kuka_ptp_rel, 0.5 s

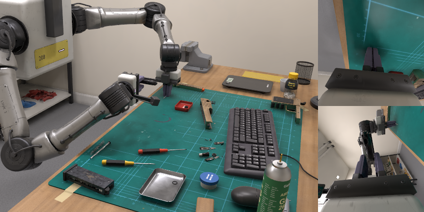R joints 27 22 -19 112 104 -65 42, 465 -58 150, 0 100 0, 0 0 -100, 20. L joints 95 50 -111 112 86 -73 153, 476 243 12, 0 0 -100, 100 1 0, 1. Torso joints 328. Base. Camera 919 -1139 554, -30 87 -38, 94 34 5

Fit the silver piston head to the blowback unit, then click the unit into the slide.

R: PTP_REL {A1 0.05, A2 -0.04, A3 -0.02, A4 -0.09, A5 0.00, A6 -0.01, A7 -0.06}
R: GRIP(8.9)
L: PTP_REL {A1 3.49, A2 0.60, A3 2.52, A4 1.19, A5 3.80, A6 -4.06, A7 -0.30}
L: GRIP(3.9)
